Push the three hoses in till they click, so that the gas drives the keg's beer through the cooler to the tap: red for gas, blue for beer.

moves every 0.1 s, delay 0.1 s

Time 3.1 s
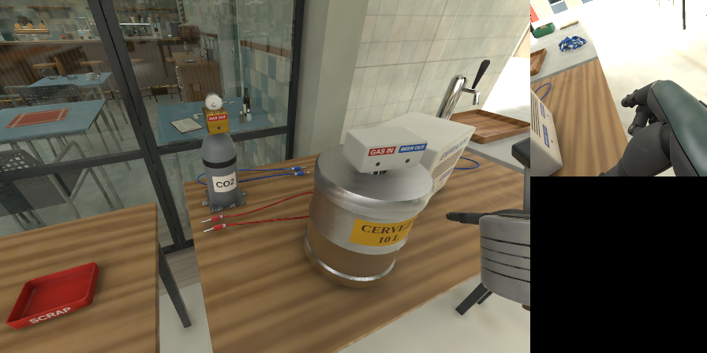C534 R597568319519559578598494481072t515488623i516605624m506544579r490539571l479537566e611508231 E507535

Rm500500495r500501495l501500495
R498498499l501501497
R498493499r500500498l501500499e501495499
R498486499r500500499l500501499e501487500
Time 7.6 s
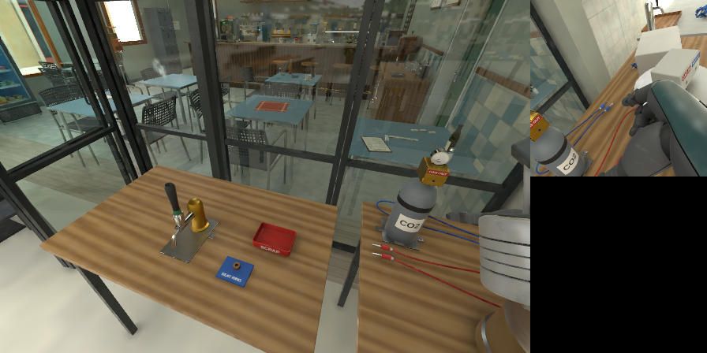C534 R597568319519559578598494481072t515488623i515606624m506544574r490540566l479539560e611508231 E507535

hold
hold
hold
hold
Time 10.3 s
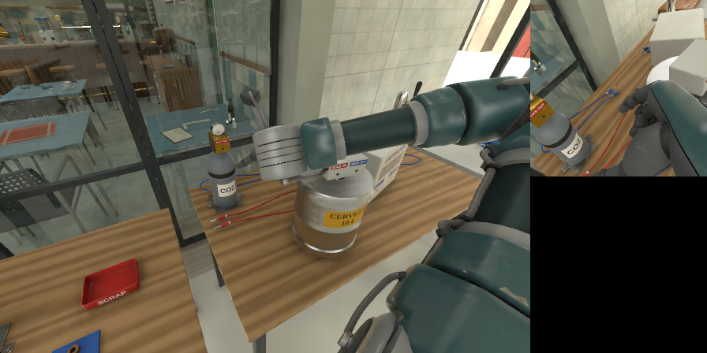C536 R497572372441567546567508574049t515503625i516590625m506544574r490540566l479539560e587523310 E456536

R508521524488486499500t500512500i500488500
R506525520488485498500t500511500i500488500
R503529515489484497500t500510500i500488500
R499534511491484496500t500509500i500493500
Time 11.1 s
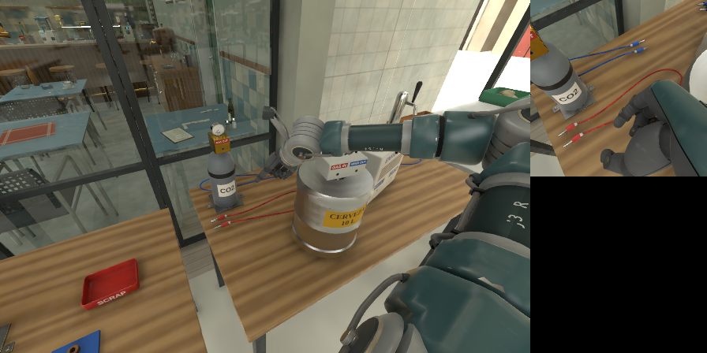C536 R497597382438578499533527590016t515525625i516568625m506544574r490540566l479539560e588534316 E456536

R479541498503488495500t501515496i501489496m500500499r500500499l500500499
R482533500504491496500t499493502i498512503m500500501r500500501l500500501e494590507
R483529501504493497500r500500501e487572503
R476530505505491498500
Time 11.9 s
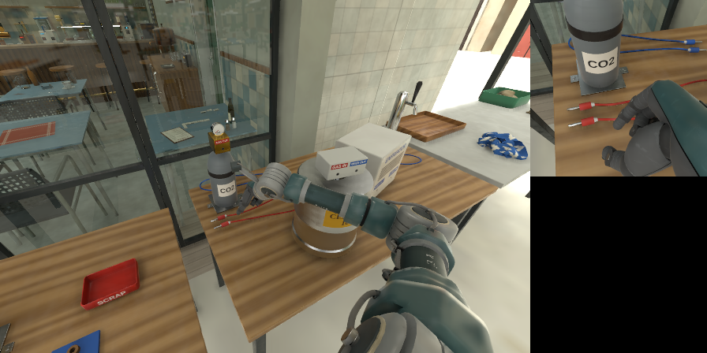C536 R477632387450586490503513599013t515527624i515566625m506544574r490540566l479539560e571593324 E456536

R477530527508492499500
R481524526507494500500
R486520524505495501500
R490516521504496501500
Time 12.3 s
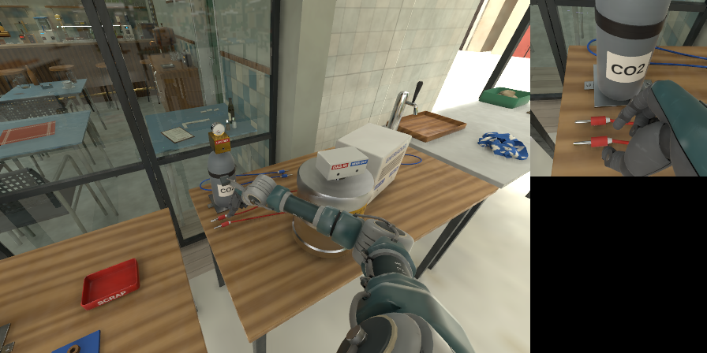C536 R468645398451587493491503600013t515527624i515566625m506544574r490540566l479539560e559601326 E456536

R493514516
R495509509502499500500
R498503503
hold
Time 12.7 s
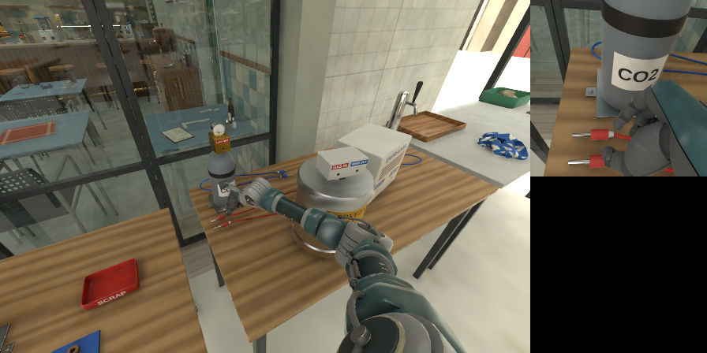C536 R465650404451587493487500599013t515527624i515566625m506544574r490540566l479539560e554603327 E456536

hold
hold
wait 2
R501498498
hold
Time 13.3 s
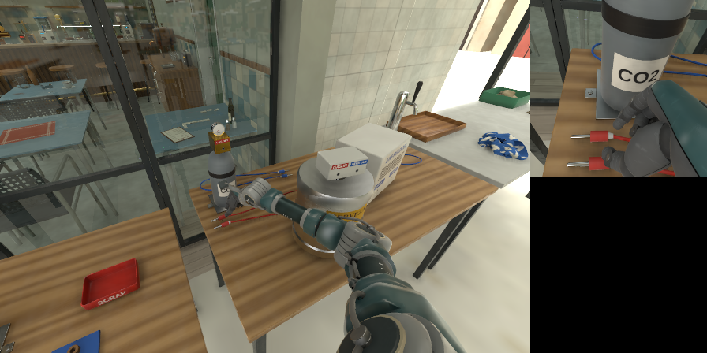C536 R465650404451587494487500599013t515527624i515566625m506544574r490540566l479539560e554603327 E456536

hold
hold
R495509502500501500500
R489520506500502500500
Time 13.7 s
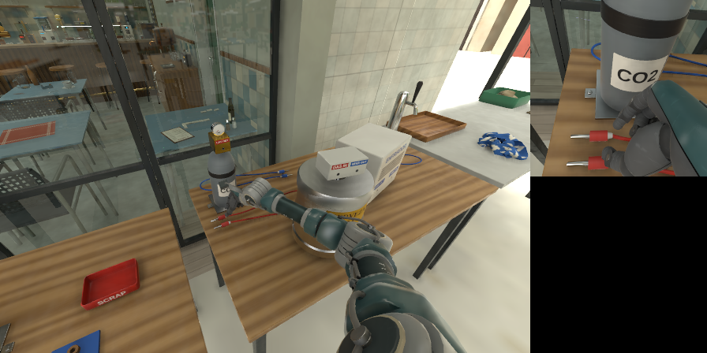C536 R464651405451587494488500599013t515527624i515566625m506544574r490540566l479539560e553604327 E456536

R486527507500503500500
R487526506
R491521502
R494515499
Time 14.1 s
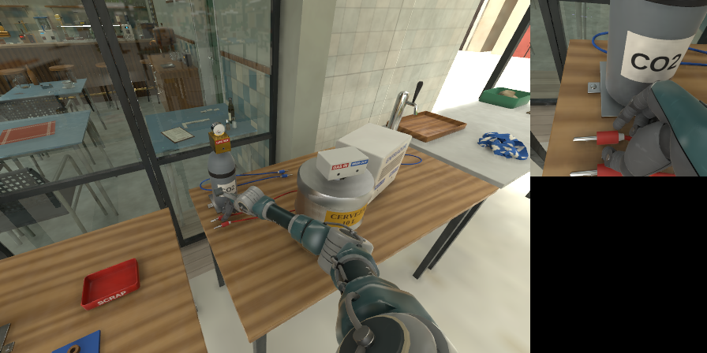C536 R459662407451587495491500600013t515527624i515566625m506544574r490540566l479539560e544608326 E456536

R497508498
hold
hold
R500501498t498499501
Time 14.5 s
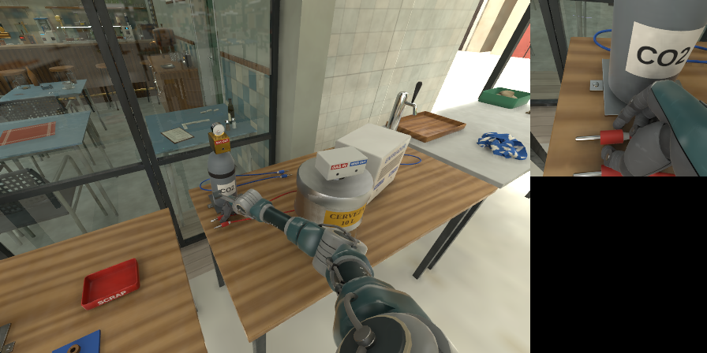C536 R458663408450587495491500600013t516527624i516566625m506544574r490540566l479539560e542608327 E456536

R501497498t498499501i499501500e501502498
R500497498
R499499498
Rt499499500
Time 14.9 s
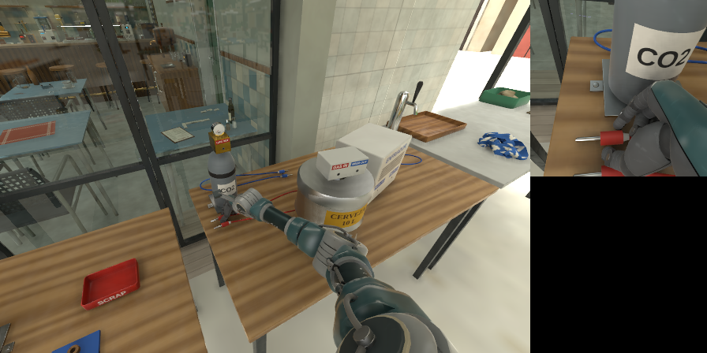C536 R458663408451587495491500600013t515527625i515567625m506544574r490540566l479539560e542609326 E456536

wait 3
Rt500503500i500498500
R500499498t500505500i500495500
Rt500505500
Rt500505500i500495500
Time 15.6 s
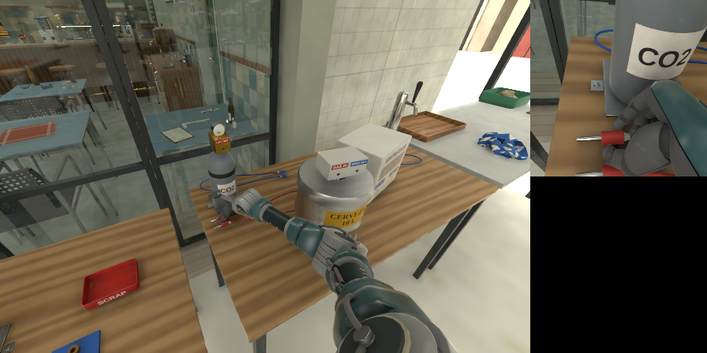C536 R458663407451587495491500600008t515530625i515563625m506544574r490540566l479539560e542609326 E456536

Rt500505500i501495500
Rt500506498i501494498
Rt502517494i503484494m500500497r500500498l500500498
Rt502524490i504477490r500500497l501500497
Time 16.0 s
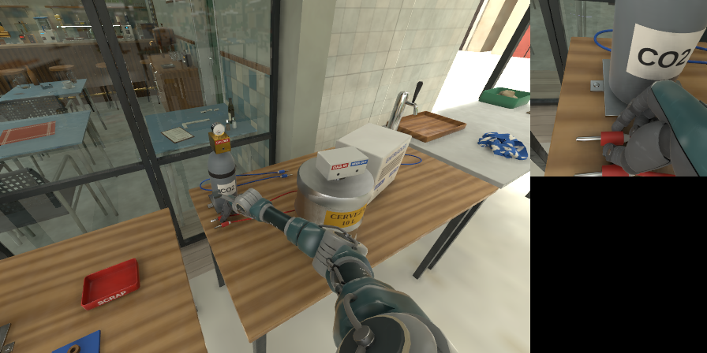C536 R458663407451587495491500600006t515532625i516561625m506544574r490540566l479539560e542609326 E456536

Rt501516494i502486495m500500497
R500497498t500511497i501490497m500500497r500500497l501501497
R503491499m500500497r500500497
R507483500m500500497l500500498
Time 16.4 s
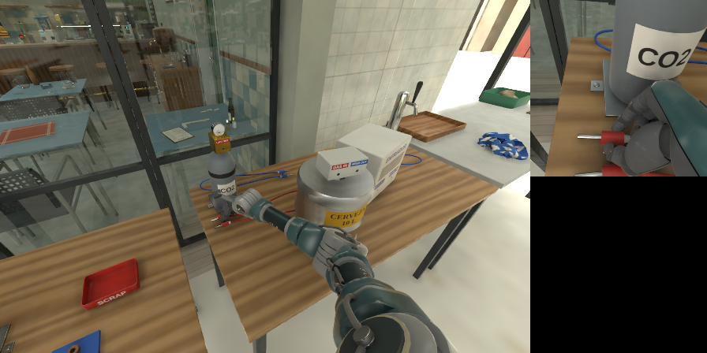C536 R459662407451587495491500600004t515533624i516561625m506544569r490540561l479540555e543609326 E456536

R510475500t501512496m500500497r500500497l500500498
R510473499
R509476499m500500497r500501497l500501498
R506482499500499500500
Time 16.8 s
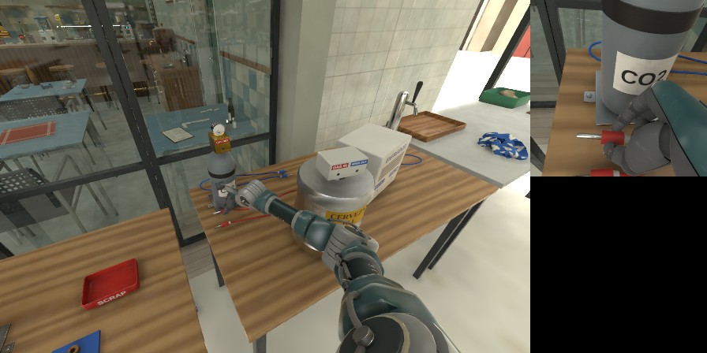C536 R463652408451587495491500600004t515533624i515561625m506544566r491540558l479540553e549605328 E456536

R503490499i502489496m500500497l500501498
R501496499m500501498r499501499
hold
hold
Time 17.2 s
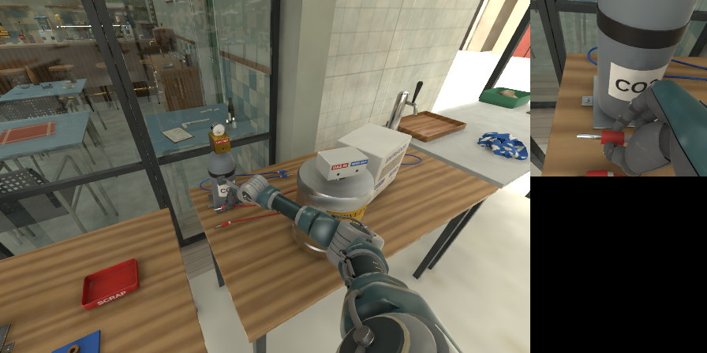C536 R463650408451587495490500599005t515533624i516561625m507545563r490541557l478541551e550603328 E456536

R501489491499503500500m500500499r500502499l500501499
R502480482498505499500
R506474469495509498500
R510474459491512498500t501514495i502487495
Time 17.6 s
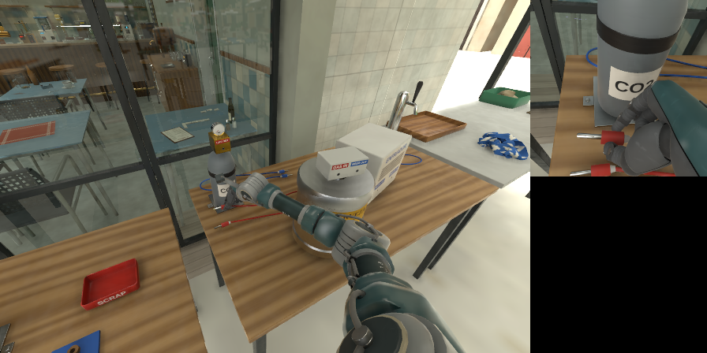C536 R464644403452587496495502600005t515533624i516561625m507545563r490543556l478542550e553603328 E456536

R516471457488513500500t502517494i503484494e525491495
R522470461487513502500t502520493i503481493e527487495
R528468469486513504500t502522492i503479492e529481496
R531466478485513506500t503525490i504477490
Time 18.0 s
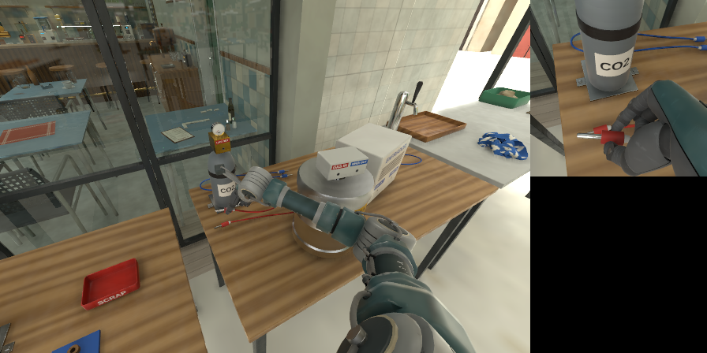C536 R473631386449585490516521596004t516534624i516560625m507545562r490543556l478542550e566596326 E456536

R532464488485513507500t503526489i505476489
R530462497487513508500i505475489
R527462504488514508500t503526489
R523463509490515507500t502523491i504478491
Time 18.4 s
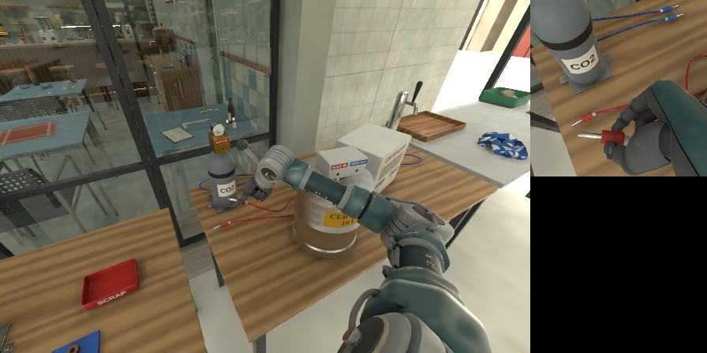C536 R484617384439578486529538588003t516534624i516560625m507545562r490543556l478542550e575587325 E456536

R518466514492517506500t501515495i502485495
R512468516493518505500t501511497i502489497
R504471516494518504500
R498475516496519502500i502488496
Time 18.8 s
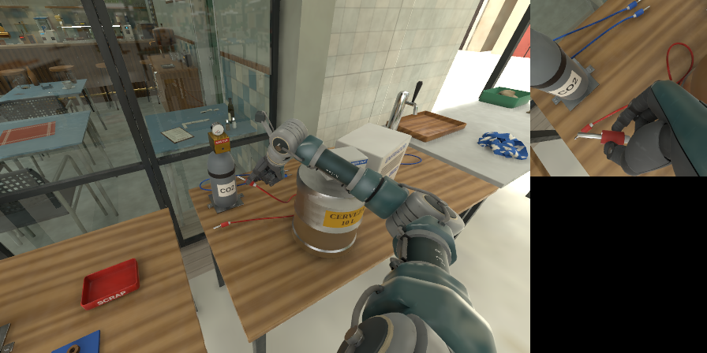C536 R490602392429571495548552571004t515533624i516561625m507545562r490543556l478542550e574581327 E456536

R492480515497519501500
R487483514497519500500
R483487513497518499500
R480490512498517498500
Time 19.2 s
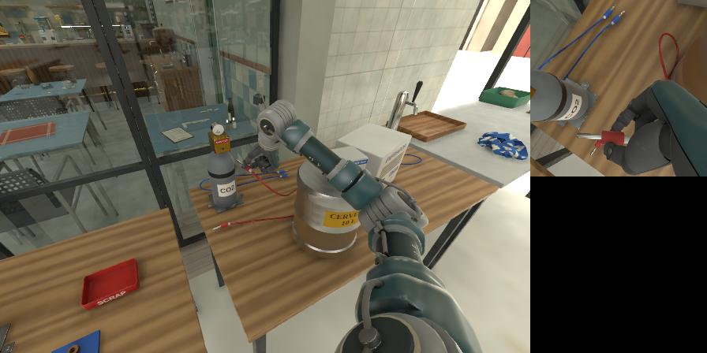C536 R486595399430571511564555553005t515533624i516560625m507545562r490543556l478542550e561584334 E456536

R480495510498513498500
R483498509499509498500
R491500505
hold
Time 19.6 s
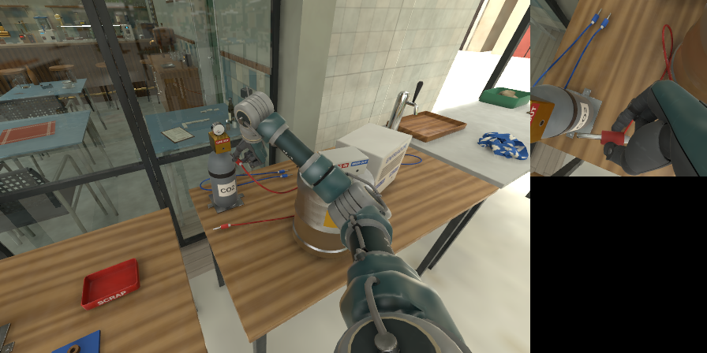C536 R479594403434573519573554542005t515533624i516560625m507545562r490543556l478542550e550584337 E456536

hold
hold
R499499498
hold
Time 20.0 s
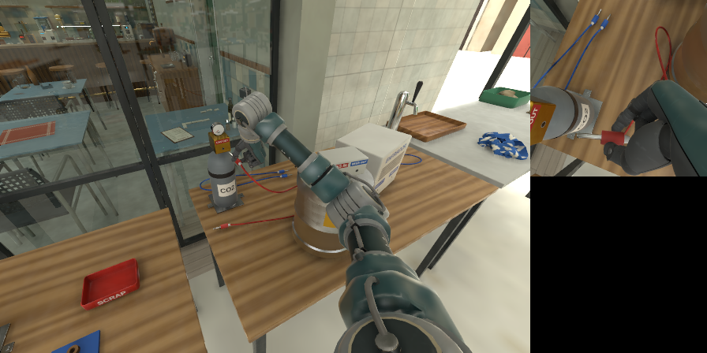C536 R479594404434573519573554542005t515533624i516560625m507545562r490543556l478542550e549584337 E456536

R497498501498502499500
R494497504496504497500
R490497506493506496500e476486509
R489496507492508495500e474480510
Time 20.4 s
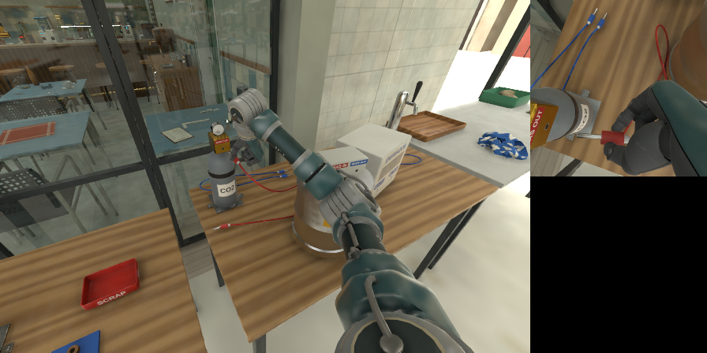C536 R477594405437575519575554538005t515533624i516560625m507545562r490543556l478542550e545583338 E456536

R490495508492509495500e473478509
R490495506492508496500e474479507
R492496505494506497500e478483505
R495497503496504498500e484488503
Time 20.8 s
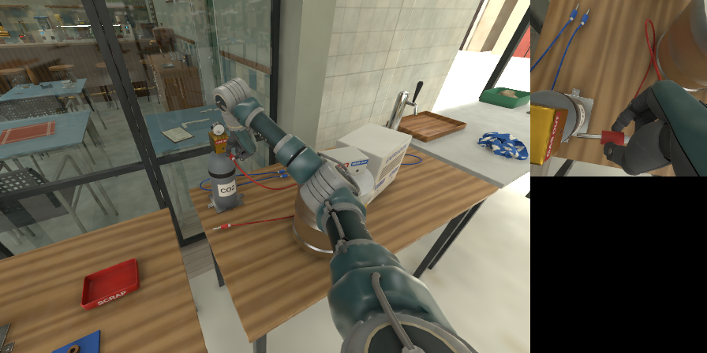C536 R473592409444582516583552521005t515533624i516560625m507545562r490543556l478542550e533573342 E456536

R498498501498502499500e491492502
Rt503513496
R500499498
hold
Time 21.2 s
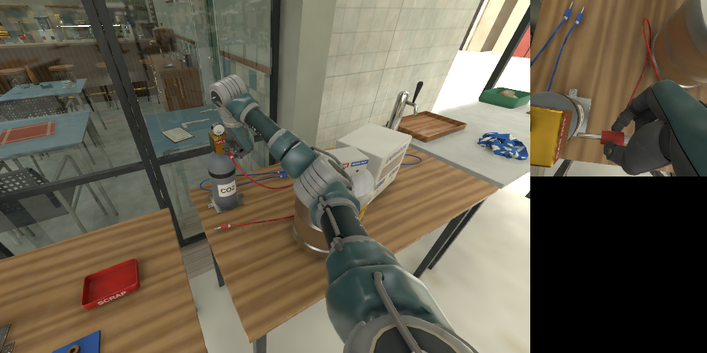C536 R473592409446582516584552519005t516533624i516560625m507545562r490543556l478542550e531571342 E456536

hold
hold
R500499497
hold
hold
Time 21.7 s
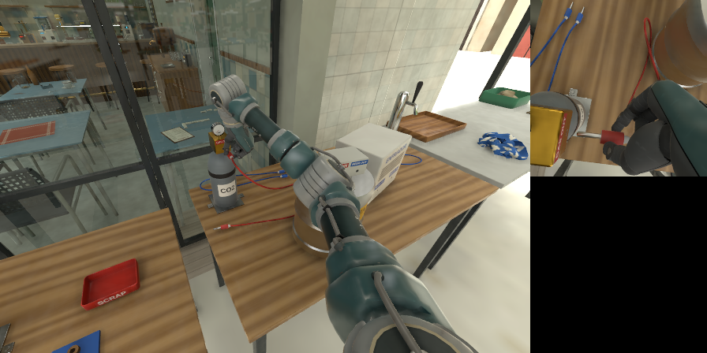C536 R472592409445582516583552519005t516533624i516560625m507545562r490543556l478542550e531571342 E456536

hold
R498499501498500499500
R496499505497499499500
R494499507e488487502
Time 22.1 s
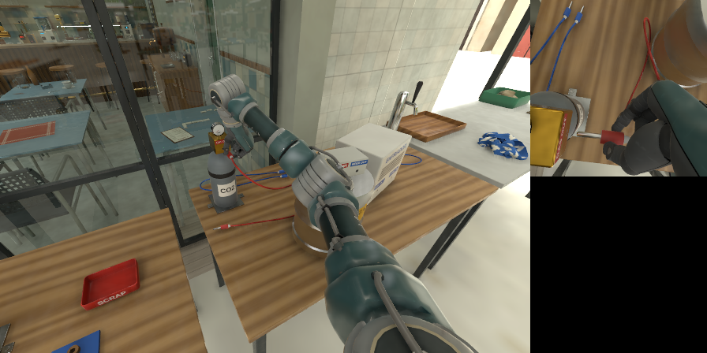C536 R472592410446583514584552518005t516533624i516560625m507545562r490543556l478542550e530571343 E456536

R496499506e493490501
R499498503501500500500e496494501
R500498499
hold
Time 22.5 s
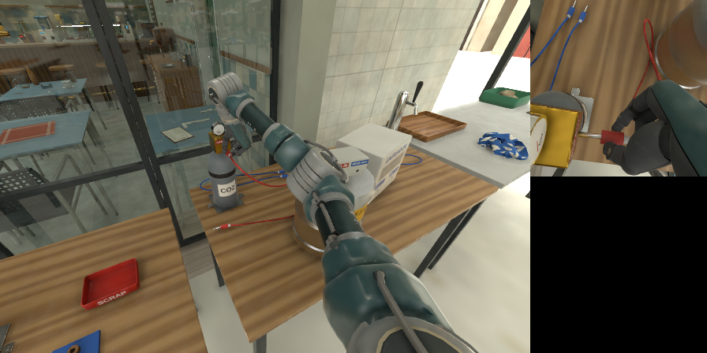C536 R471592413446583513584551518005t516533624i516560625m507545562r490543556l478542550e527567343 E456536

hold
hold
hold
hold
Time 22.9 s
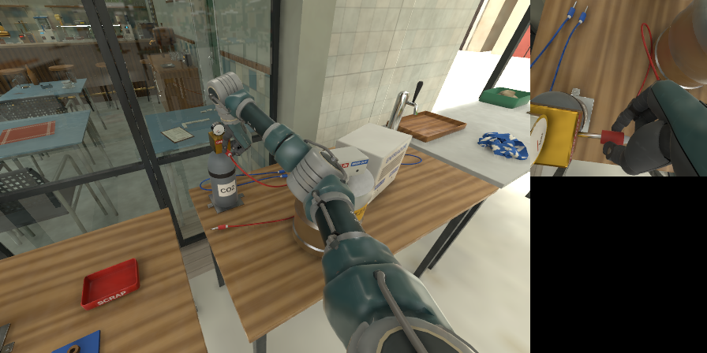C536 R471592412446583513584551518005t516533624i516560625m507545562r490543556l478542550e527567343 E456536

hold
Rt501513496
hold
hold
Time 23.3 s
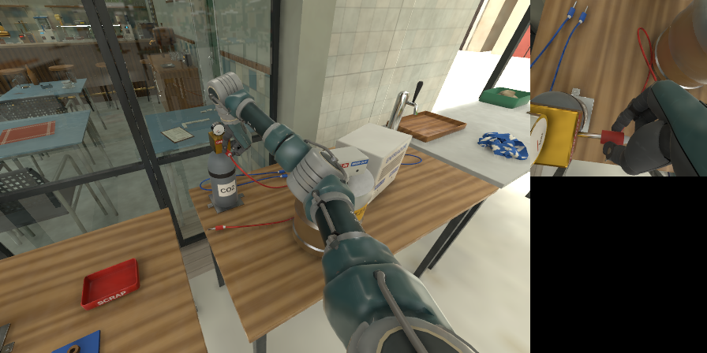C536 R471592412446583513584551518005t516533624i516560625m507545562r490543556l478542550e527567343 E456536

hold
hold
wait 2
R500499498502496501500
R500500499504493502500
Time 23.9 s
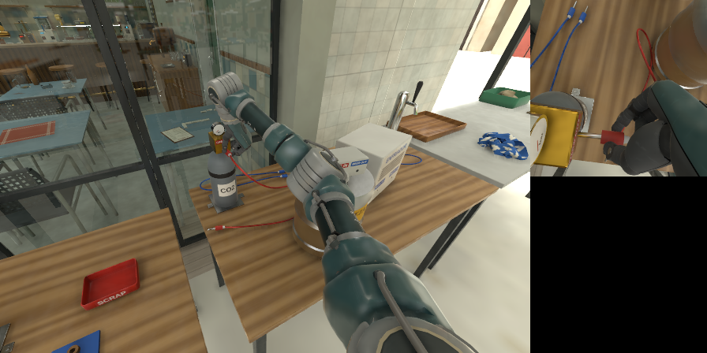C536 R471592412446583513584551519004t516533624i516561625m507545562r490543556l478542550e528568343 E456536

R500500499506489503500
R500500499507488503500
R500500499506489503500
R499500498505492503500
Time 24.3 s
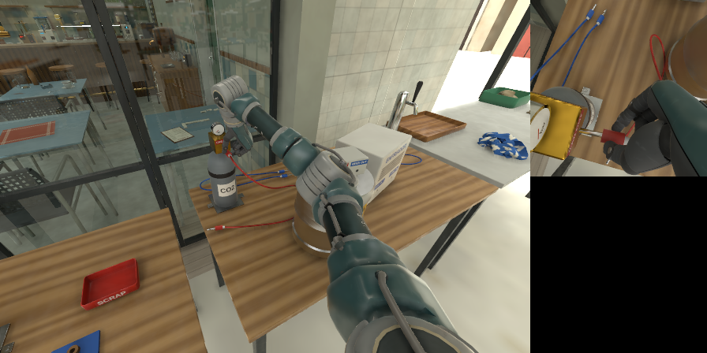C536 R470593413441580511578552536004t516534624i516561625m507545562r490543556l478542550e535570343 E456536

R499499498503495502500
Rt500514495i503485495
Rt499512496i502486496
Rt500515495i503484495
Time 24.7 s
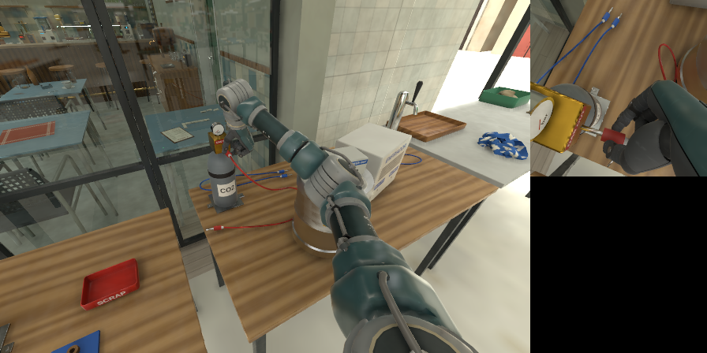C536 R470593413439578510574553542003t517535624i516561625m507545562r490543556l478542550e537571342 E456536

Rt500517494i503481493
Rt500520492i504478491
Rt501522491i505475489
Rt501524489i505473487
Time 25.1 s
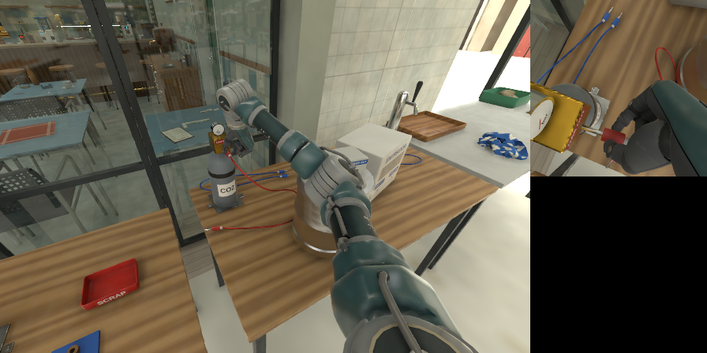C536 R470593413438578510574553542002t516535624i515561625m507545562r490543556l478542550e537571342 E456536

Ri505473488
hold
Rt501524490
hold
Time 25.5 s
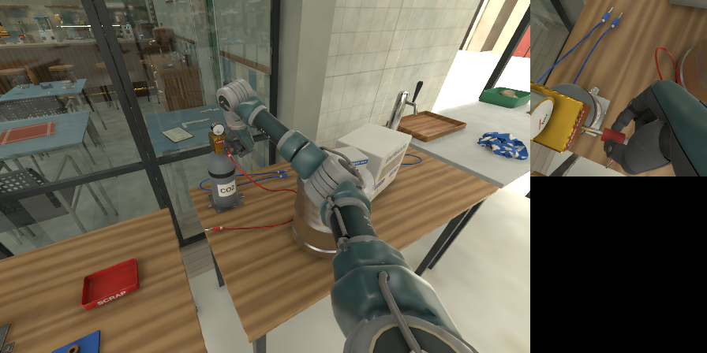C536 R470593413439578510574553542002t517536623i516561625m507545562r490543556l478542550e537571342 E456536

hold
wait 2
R497498500t501528487i505469484
R495498501t502531485i506466482
R494498503t503533484i507464481
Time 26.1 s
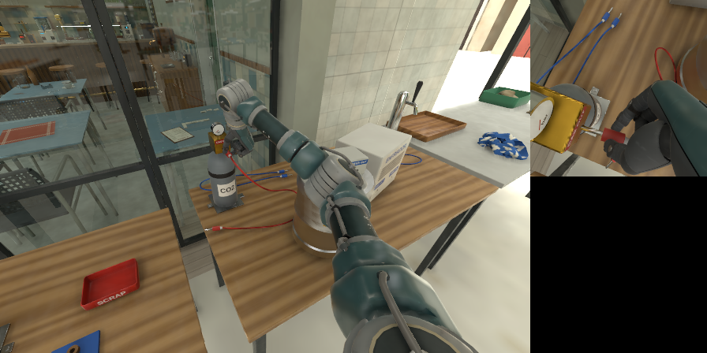C536 R470593413439578510574553541002t517536623i516561625m507545562r490543556l478542550e535571342 E456536

R493498503t502533484
R494497503
R495497503
R495498503t501531484i508463479
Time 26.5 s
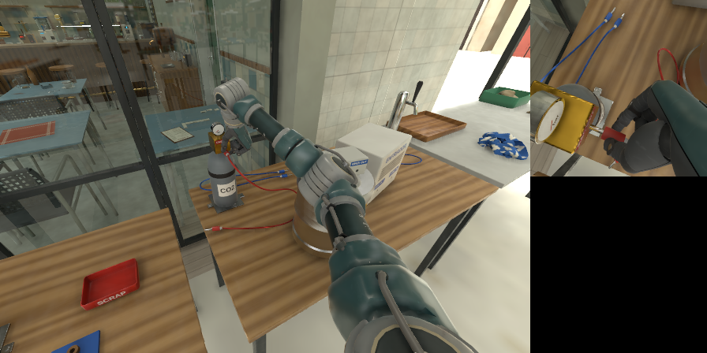C536 R468592415439578510574553541001t517537623i515561625m507545562r490543556l478542550e532570343 E456536

hold
hold
hold
hold
